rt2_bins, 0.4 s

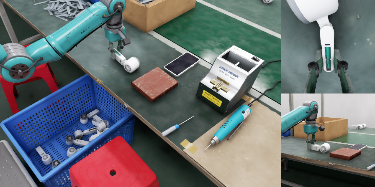R 944 -96 772, 0 0 -100, -99 15 0, 20. Camera 432 -766 1427, 48 48 -73, 72 -69 2

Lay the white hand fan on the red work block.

0 126 116 155 125 121 145 223
